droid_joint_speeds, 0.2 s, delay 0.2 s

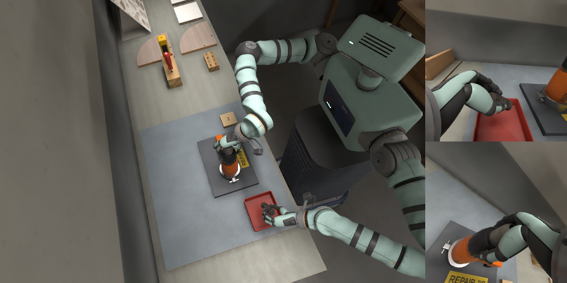R joints 109 30 -77 91 105 -115 137, 528 29 1050, -1 0 -100, 96 -28 -1, 53, tips 14 6 105, 18 72 105, 3 72 105. L joints 15 92 -27 135 -164 31 -62, 446 246 950, 26 -72 -64, -94 -34 0, 15, tips 13 -24 104, 17 -51 105, 3 -54 106. Torso joints 228. Base. Camera 617 421 1894, -4 -47 -88, -96 25 -9

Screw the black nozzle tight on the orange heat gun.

[-0.60, 0.17, 0.69, -0.03, -0.03, 0.99, -2.87, 0.35, 0.000, 0.000, 0.000, 0.000, 0.000, 0.000, 0.000, 0.000, 0.000, 0.00, 0.00, 0.00, 0.00, 0.00, 0.00, 0.00, 1.00, 0.000, 0.000, 0.000, 0.000, 0.000, 0.000, 0.000, 0.000, 0.000, 0.000, 0.000, 0.000, 0.00]
